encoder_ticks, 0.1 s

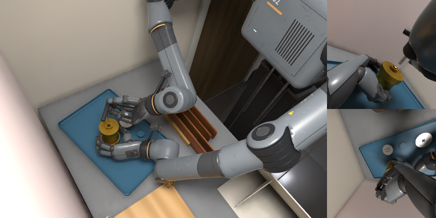R joints 66 35 -93 101 24 -98 -53, 591 -120 193, 81 -59 -2, -2 0 -100, 8, tips 17 33 123, 24 57 125, 6 58 124, -14 43 56. L joints 66 20 -121 52 -67 -36 -109, 616 -95 50, 17 -91 -37, -98 -19 0, 66, tips 17 -6 124, 27 -89 125, 6 -88 125, -13 -41 67. Torso joints 745. Base. Camera 723 312 832, -35 -45 -82, -87 47 12
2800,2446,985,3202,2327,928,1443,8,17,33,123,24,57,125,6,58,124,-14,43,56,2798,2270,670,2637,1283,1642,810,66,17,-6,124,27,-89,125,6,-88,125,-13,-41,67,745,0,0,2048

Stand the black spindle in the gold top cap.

2799,2445,985,3201,2326,928,1444,0,20,51,117,23,47,121,6,50,120,-14,43,56,2798,2271,670,2638,1284,1642,809,57,17,-11,124,27,-82,125,6,-81,125,-13,-41,67,745,0,0,2048
